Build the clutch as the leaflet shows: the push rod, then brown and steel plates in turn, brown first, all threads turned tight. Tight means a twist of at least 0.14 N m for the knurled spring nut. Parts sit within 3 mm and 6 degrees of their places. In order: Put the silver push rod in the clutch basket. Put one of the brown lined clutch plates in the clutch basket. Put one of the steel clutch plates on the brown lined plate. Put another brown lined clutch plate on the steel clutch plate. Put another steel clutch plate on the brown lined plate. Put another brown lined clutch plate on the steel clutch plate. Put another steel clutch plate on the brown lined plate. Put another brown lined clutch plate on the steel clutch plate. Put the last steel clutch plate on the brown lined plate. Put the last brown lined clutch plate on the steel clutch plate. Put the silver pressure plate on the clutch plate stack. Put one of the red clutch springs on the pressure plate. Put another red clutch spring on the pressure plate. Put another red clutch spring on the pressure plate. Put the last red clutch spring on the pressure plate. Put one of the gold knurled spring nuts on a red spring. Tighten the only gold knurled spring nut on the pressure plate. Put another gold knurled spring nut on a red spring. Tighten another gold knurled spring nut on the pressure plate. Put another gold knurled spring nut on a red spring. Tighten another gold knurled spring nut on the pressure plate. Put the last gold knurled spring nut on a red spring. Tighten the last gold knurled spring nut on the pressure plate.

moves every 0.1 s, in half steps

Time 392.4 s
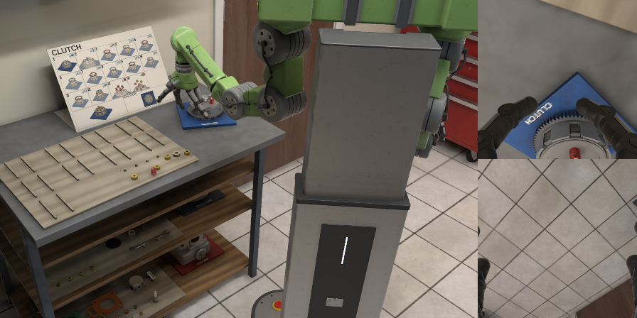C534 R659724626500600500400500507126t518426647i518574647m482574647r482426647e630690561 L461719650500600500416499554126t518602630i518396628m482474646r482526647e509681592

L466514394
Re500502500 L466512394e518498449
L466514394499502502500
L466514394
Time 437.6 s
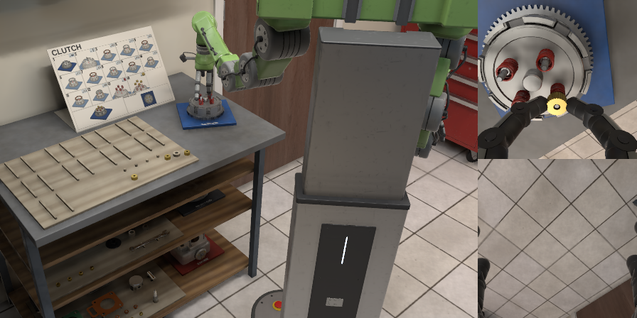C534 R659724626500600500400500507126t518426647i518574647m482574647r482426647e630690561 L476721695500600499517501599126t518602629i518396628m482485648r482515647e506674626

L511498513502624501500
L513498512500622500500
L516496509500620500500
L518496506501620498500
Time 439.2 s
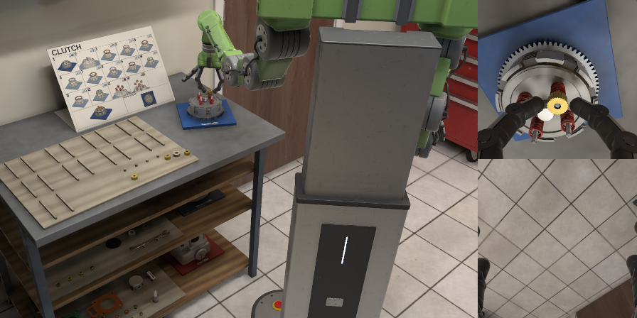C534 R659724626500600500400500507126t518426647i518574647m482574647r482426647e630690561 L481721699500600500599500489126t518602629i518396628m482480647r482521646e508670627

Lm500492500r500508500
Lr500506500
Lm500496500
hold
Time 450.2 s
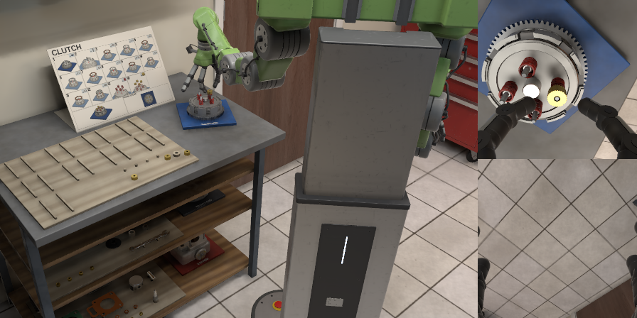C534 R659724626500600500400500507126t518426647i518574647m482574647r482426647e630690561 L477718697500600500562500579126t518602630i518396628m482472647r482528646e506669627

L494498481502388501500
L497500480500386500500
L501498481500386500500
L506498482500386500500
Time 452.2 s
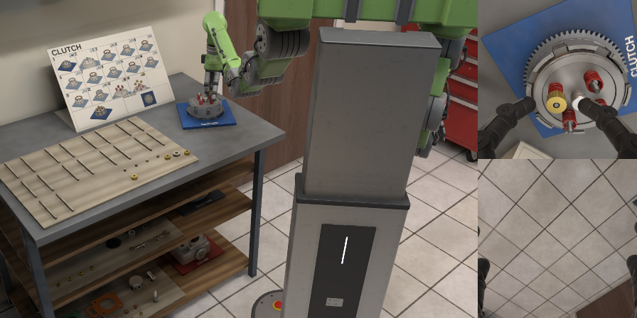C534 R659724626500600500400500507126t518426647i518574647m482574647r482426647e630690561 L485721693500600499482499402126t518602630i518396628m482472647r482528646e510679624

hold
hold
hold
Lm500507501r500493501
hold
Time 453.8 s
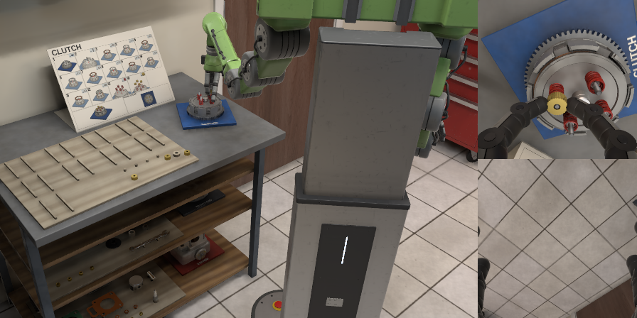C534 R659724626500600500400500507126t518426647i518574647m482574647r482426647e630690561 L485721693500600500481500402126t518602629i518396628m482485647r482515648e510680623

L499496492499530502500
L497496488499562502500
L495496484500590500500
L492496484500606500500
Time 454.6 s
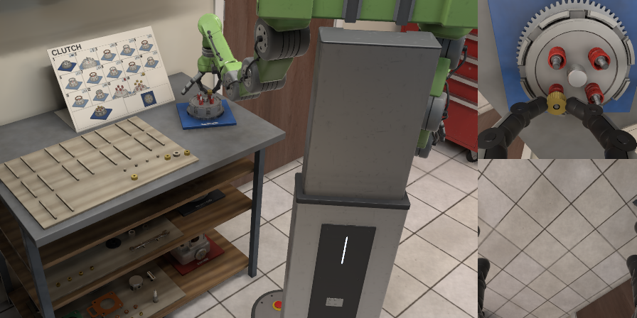C534 R659724626500600500400500507126t518426647i518574647m482574647r482426647e630690561 L481721690500600500400500491126t518602629i518396628m482485647r482515647e509680621

L484496498499614502500
L484496501500614500500
L486496505500612500500
L487496508502612501500e494490508
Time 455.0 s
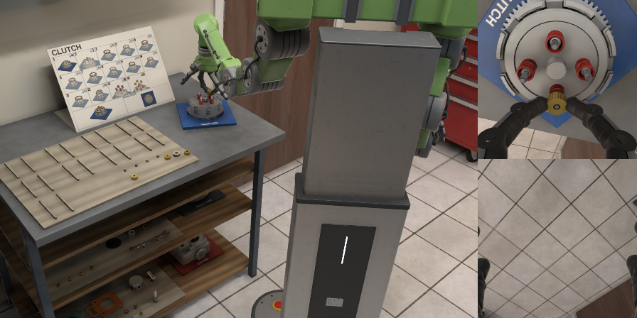C534 R659724626500600500400500507126t518426647i518574647m482574647r482426647e630690561 L478721691500600499424500565126t518602629i518396628m482485647r482515647e508677622

L490496510502614501500e495490511
L493496512500614500500e495486511
L495496514500614500500e495484514
L499496514500614500500
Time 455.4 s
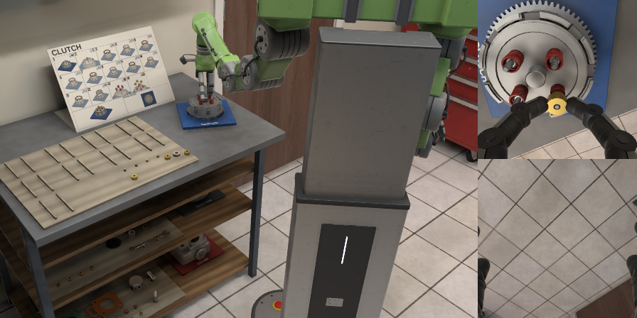C534 R659724626500600500400500507126t518426647i518574647m482574647r482426647e630690561 L476721694500600499495501600126t518602629i518396628m482485647r482515647e506675624

L502496514500614500500
L508496513501614498500
L512496511501614498500
L513496509501614498500
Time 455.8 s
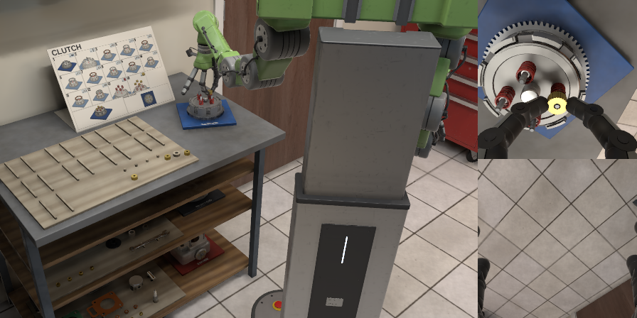C534 R659724626500600500400500507126t518426647i518574647m482574647r482426647e630690561 L477721697500600499569500572126t518602629i518396628m482485647r482516647e506671627

L515496506500614500500
L515496506502612501500
L515498503500600500500
L513498499500584500500
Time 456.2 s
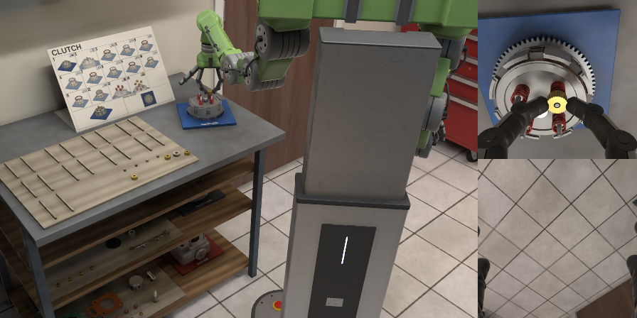C534 R659724626500600500400500507126t518426647i518574647m482574647r482426647e630690561 L480721698499600499600501506126t518602629i518396628m482485647r482516647e508669627

L508498499500550500500
L504498501501520498500
hold
hold
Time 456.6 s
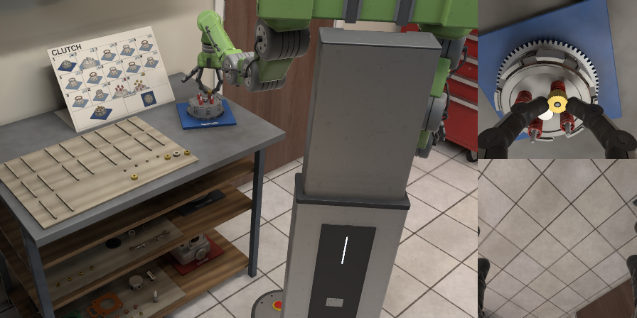C534 R659724626500600500400500507126t518426647i518574647m482574647r482426647e630690561 L481721698500600500600500491126t518602629i518396628m482485647r482515647e508669627

Lm500492500r500508500
Lm500493499r500506499
hold
Lm500492500r500507500
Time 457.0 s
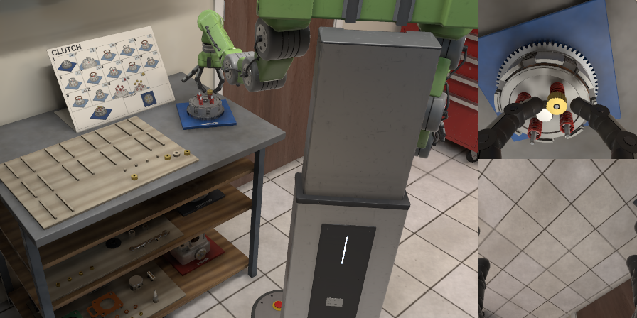C534 R659724626500600500400500507126t518426647i518574647m482574647r482426647e630690561 L481721699500600500600500491126t518602629i518396628m482479646r482521646e508669627

Lm500492500r500508500
Lm500494500r500506500
Lm500497500
hold
hold
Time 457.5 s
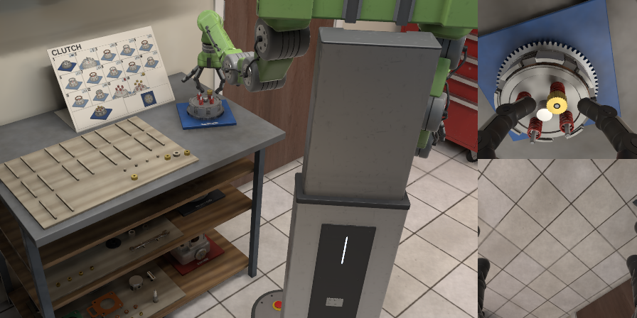C534 R659724626500600500400500507126t518426647i518574647m482574647r482426647e630690561 L481721699500600500600500491126t518603629i518396628m482473646r482527647e508669627

L499482494500498500500t500499501
L495468484500492500500
L481470459500476500500
Re502502501 L468486432500460500500e493514455
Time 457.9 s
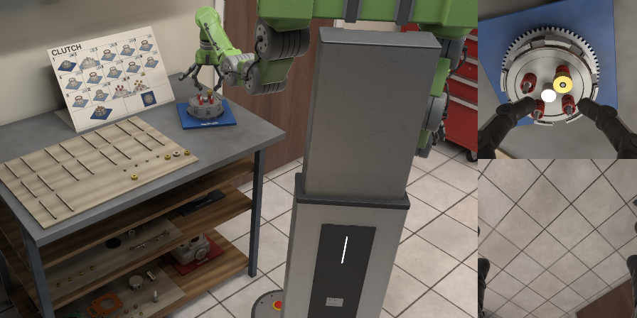C534 R659725626500600500400500507126t518426647i518574647m482574647r482426647e630690561 L478717693500600500600500502126t518602630i518396628m482472646r482528647e508669625

L458494412500448500500
L453498404499440502500
L453504399497438500500
L455506398498438499500
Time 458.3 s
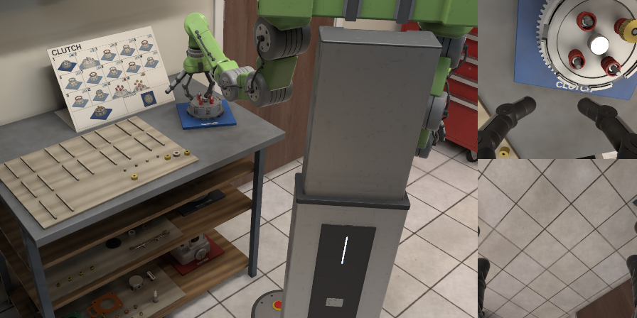C534 R659724626500600500400500507126t518426647i518574647m482574647r482426647e630690561 L470716677499600501593500537126t518602630i518396628m482472646r482528647e506675611

L456508397498440499500
L459510396498440499500
L460512395497440500500
L463514394497440500500
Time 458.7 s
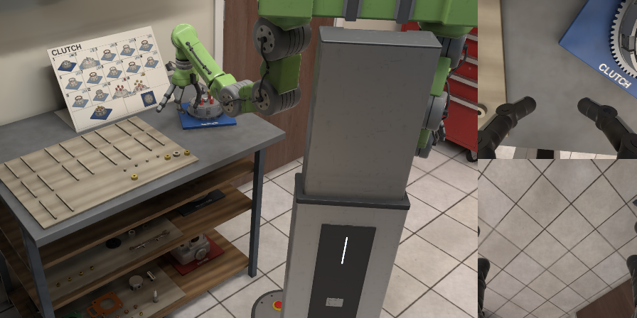C534 R659724626500600500400500507126t518426647i518574647m482574647r482426647e630690561 L461718656500600501569499572126t518602630i518396628m482472646r482528647e507681598

L463516394497440500500
L463518394498440499500
L465518395498440499500
L466520396497440500500
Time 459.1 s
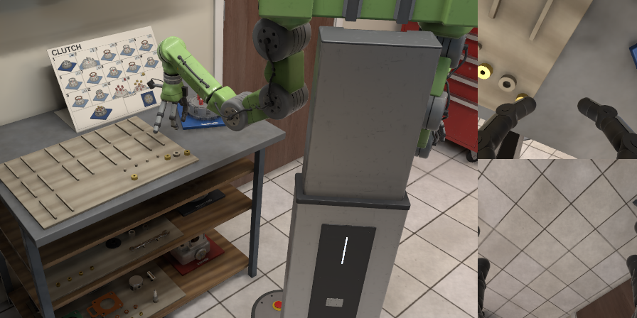C534 R659724626500600500400500507126t518426647i518574647m482574647r482426647e630690561 L453722632500600501528499596126t518602630i518396628m482472646r482528647e508685587

L467520399497442500500
L469520403500444500500
L474518417500452500500
L481518431497462500500
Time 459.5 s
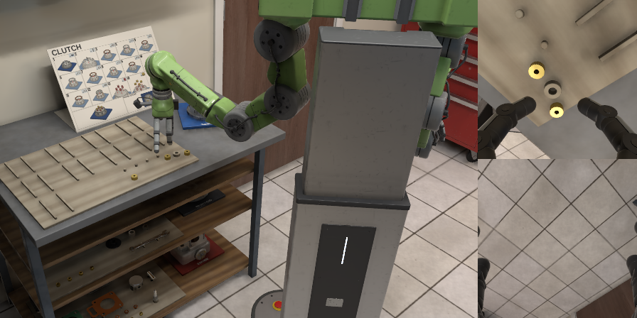C534 R659724626500600500400500507126t518426647i518574647m482574647r482426647e630690561 L446726614500600501492499600126t518602630i518396628m482472646r482528647e510689579

L486516451497474500500
L491514469497484500500
L496508485499492502500
L499502494
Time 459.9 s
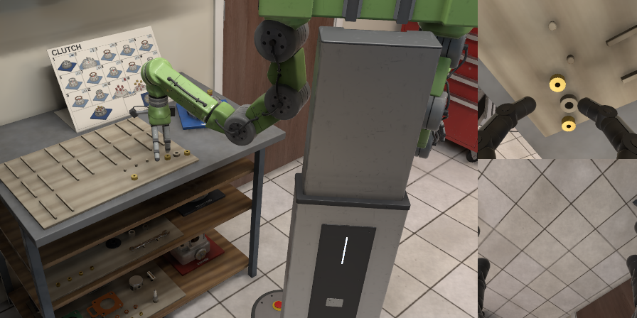C534 R659724626500600500400500507126t518426647i518574647m482574647r482426647e630690561 L445729609500600500481500598126t518602630i518396628m482472646r482528647e510691577

L501498498500500500500
L501498498
hold
Lt500491507m500503500r500497500
Lt500499500
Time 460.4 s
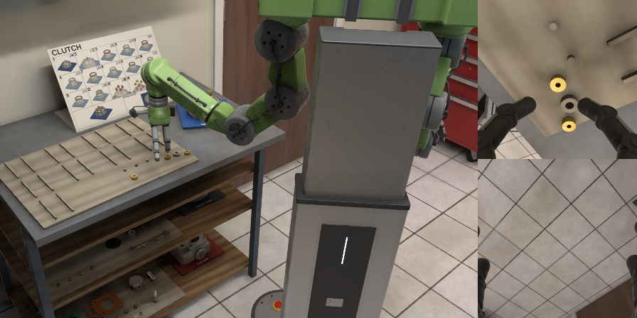C534 R659724626500600500400500507126t518426647i518574647m482574647r482426647e630690561 L445729608500600500481500598126t518600631i518396628m482473646r482527647e510691577

Lt500501499
Lt500504496
Lt500501499
hold
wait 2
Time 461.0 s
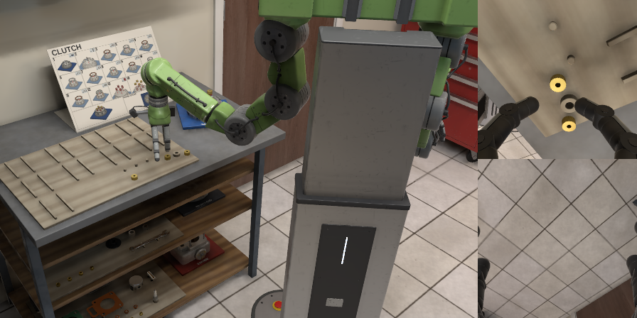C534 R659724626500600500400500507126t518426647i518574647m482574647r482426647e630690561 L445729608500600500481500598126t518600630i518396628m482475646r482525647e510691577

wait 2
L501512498
L503526500e507508498
L502534501e508508496
L502532501
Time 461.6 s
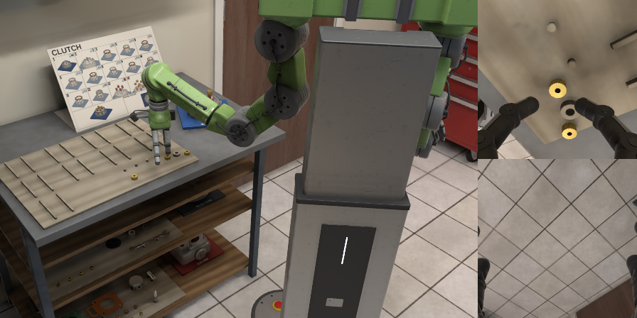C534 R659724626500600500400500507126t518426647i518574647m482574647r482426647e630690561 L445733609500600500481500598126t518600630i518396628m482475646r482525647e511692577

L501526498
L501520498
L501518498
L501516498
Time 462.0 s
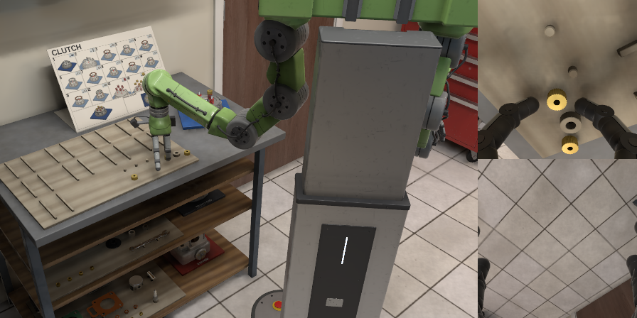C534 R659724626500600500400500507126t518426647i518574647m482574647r482426647e630690561 L445738609500600500481500598126t518600630i518396628m482475646r482525647e512694576

hold
hold
hold
Lt500500501m500507501r500493501
hold
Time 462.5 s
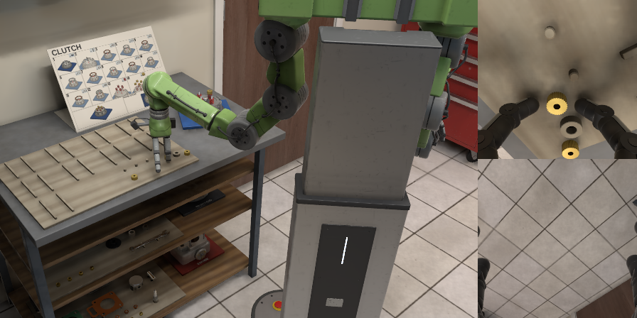C534 R659724626500600500400500507126t518426647i518574647m482574647r482426647e630690561 L445740609500600500481500598126t518600630i518396628m482475646r482525647e512694576

Lt500501500m500507501
Lt500502498m500508500r500493501
Lm500506499r500493500
Lm500508499r500492500
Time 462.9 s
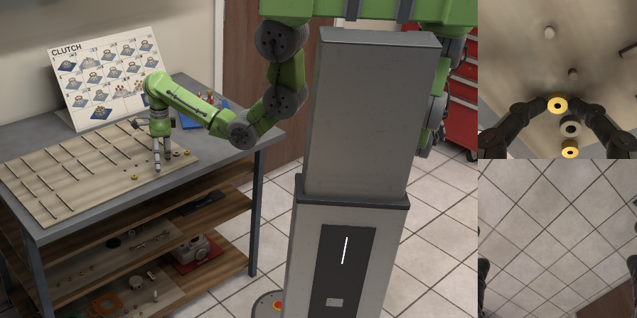C534 R659724626500600500400500507126t518426647i518574647m482574647r482426647e630690561 L445739609500600500481500598126t518602630i518396628m482484648r482518648e512694576

Lm500508498r500492499
Lm500511497
Lm500511496
hold
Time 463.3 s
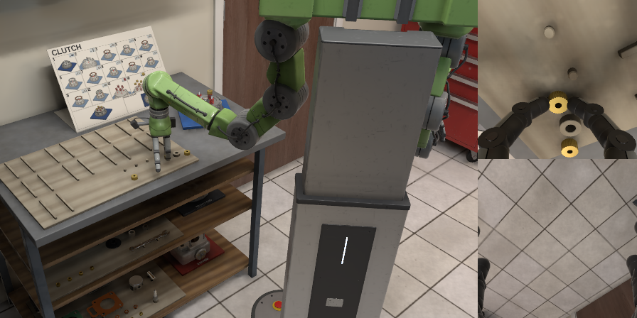C534 R659724626500600500400500507126t518426647i518574647m482574647r482426647e630690561 L445739609500600500481500598126t518602629i518396628m482486648r482517649e512694576

hold
L501484498m500509496
L501464498
L500452503500494500500m500508496
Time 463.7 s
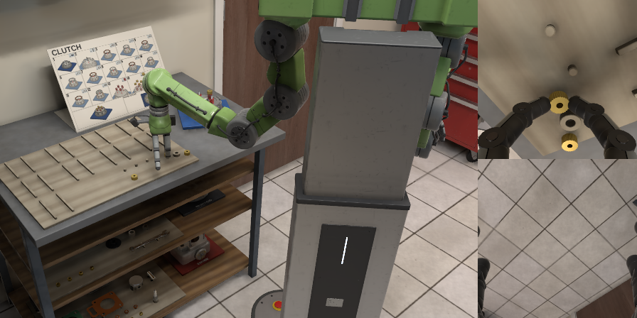C534 R659724626500600500400500507126t518426647i518574647m482574647r482426647e630690561 L445736609500600500481500598126t518602629i518396628m482487647r482518650e512693576

L506454509500484500500
L515460531500464500500
L523466554500446500500
L530472571500432500500
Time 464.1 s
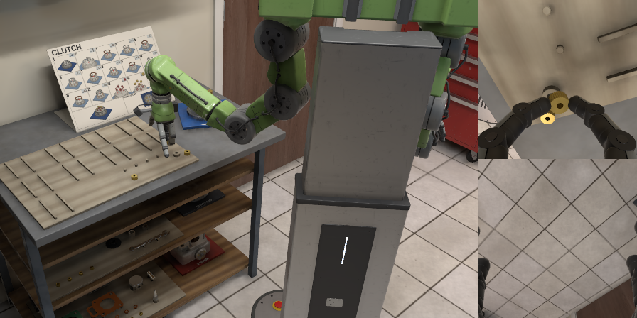C534 R659724626500600500400500507126t518426647i518574647m482574647r482426647e630690561 L447728615499600500459500591126t518602629i518396628m482487646r482518650e511691579

L532476578500426500500
L534478582501424498500
L534480582501424498500
L536480583501424498500
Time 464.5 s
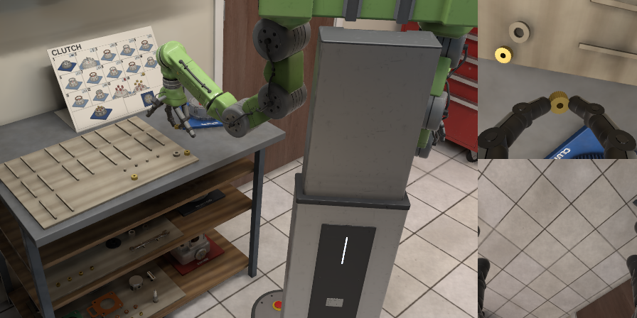C534 R659724626500600500400500507126t518426647i518574647m482574647r482426647e630690561 L454723632500600499418500557126t518602629i518396628m482487646r482518650e509689586

L536478586501424498500
L536476586502424501500
L535478587502424501500
L534478589503424500500
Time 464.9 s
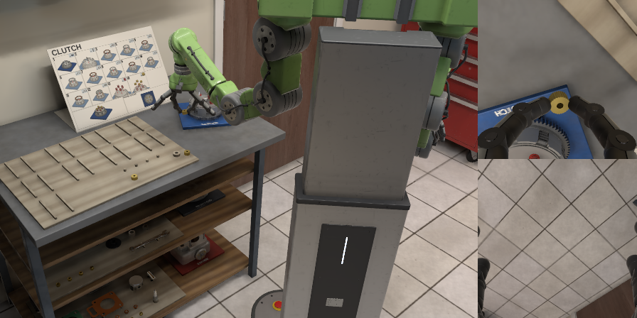C534 R659724626500600500400500507126t518426647i518574647m482574647r482426647e630690561 L461719650499600499400499507126t518602629i518396628m482487646r482518650e508685595

L536480590503424500500
L536480593503424500500
L535482595503424500500
L533484594503424500500
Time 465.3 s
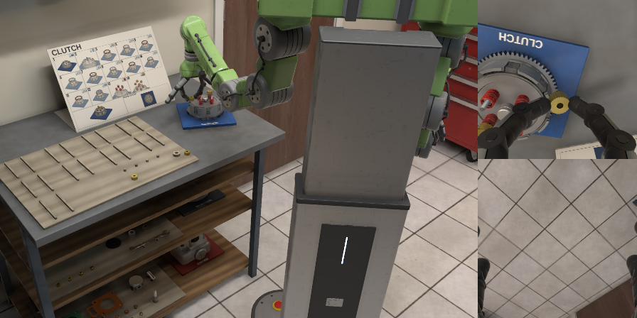C534 R659724626500600500400500507126t518426647i518574647m482574647r482426647e630690561 L468716669500600499411500454126t518602629i518396628m482487646r482518650e506681608

R501500498 L531488590502428501500
L525492578502438501500
L520494564503450500500
L512502541503468500500
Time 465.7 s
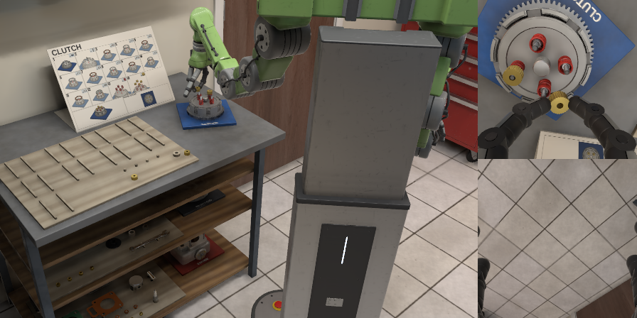C534 R659725627500600500400500507126t518426647i518574647m482574647r482426647e630690561 L474715686500600499440499420126t518602629i518396628m482487646r482518650e505677621

L507508520503482500500
L502508504
L501502498
hold
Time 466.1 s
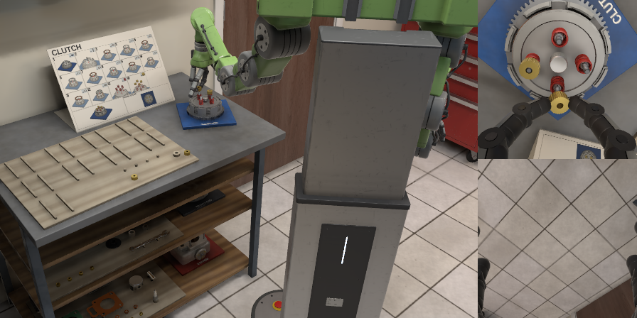C534 R659724626500600500400500507126t518426647i518574647m482574647r482426647e630690561 L475716690500600500447500415126t518602629i518396628m482487646r482518650e505677623

hold
L503500500494500505500
L503500502485500511500
L505502504481500513500
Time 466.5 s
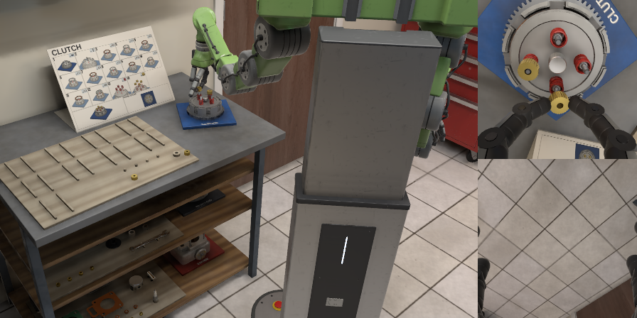C534 R659724626500600500400500507126t518426647i518574647m482574647r482426647e630690561 L475717690497600495447494416126t518602629i518396628m482487646r482518650e506675625

L505504504482500511500
L503508502487500508500
L503510500
L501512496499500502500
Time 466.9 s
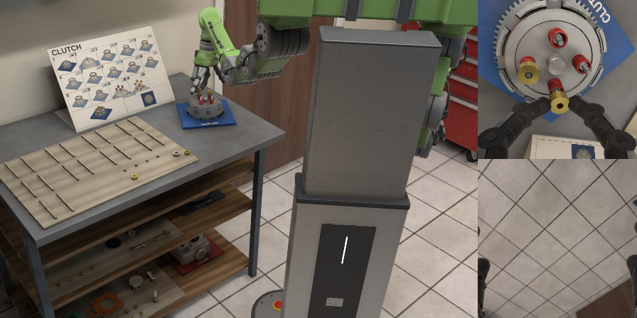C534 R659725626500600500400500507126t518426647i518574647m482574647r482426647e630690561 L475719690491598485447483417126t518602629i518396628m482487646r482518650e508672629

L501510496
L501506498
hold
hold
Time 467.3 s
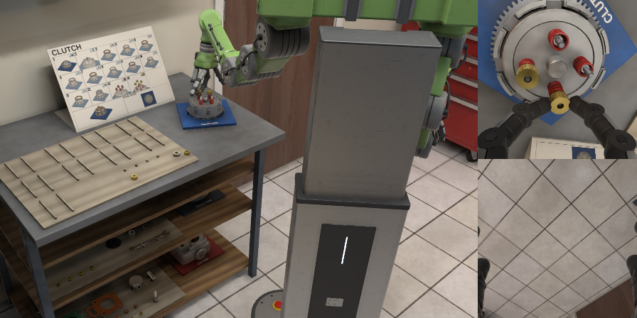C534 R659724626500600500400500507126t518426647i518574647m482574647r482426647e630690561 L475720690491598485447483417126t518602629i518396628m482487646r482518650e508672629

Lm500493500r500508501
Lm500494499r500509500
hold
Lm500493500r500506499
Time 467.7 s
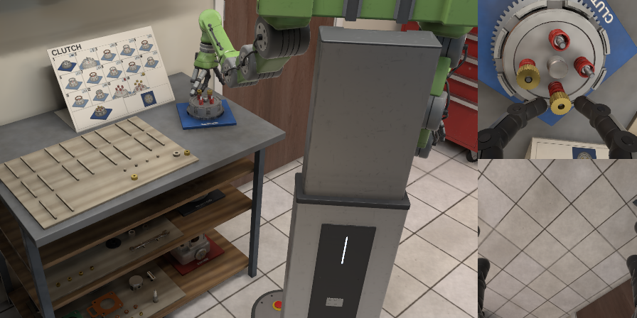C534 R659724626500600500400500507126t518426647i518574647m482574647r482426647e630690561 L475720690491598485447483417126t518602629i518396628m482483645r482524650e508672629

Lm500490501r500503498
Lm500491501
Lr500500498
Lm500497501
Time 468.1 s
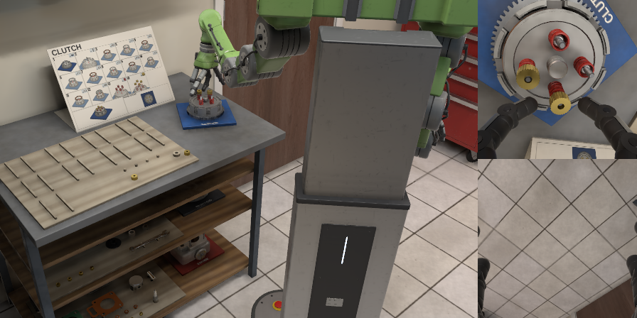C534 R659724626500600500400500507126t518426647i518574647m482574647r482426647e630690561 L475720690491598485447483417126t518602629i518396628m482474646r482528648e508672628

Lr500500499
hold
Lt500499500
Lt500499501
L501496496501500498500t500499501
L497488490517500490500t500498502
